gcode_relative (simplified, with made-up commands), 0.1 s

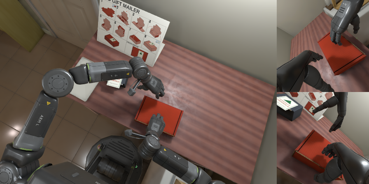R 380 -133 988, 1 0 -100, 100 4 1, 70, tips 15 4 125, 21 88 125, 4 90 125, -13 89 122, -27 90 109. L 526 -47 1037, -1 16 -99, -4 99 16, 96, tips 16 12 123, 21 -102 125, 4 -106 125, -12 -107 122, -28 -105 102. Base. Camera 273 -99 1870, 26 12 -96, 44 -90 1

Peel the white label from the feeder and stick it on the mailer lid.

T1 G91 G1 X9.6 Y-17.2 Z8.2 A0.3 B-2.8 C0.0 S68.9
T1 M100 (index) 0.5 1.4 0.0
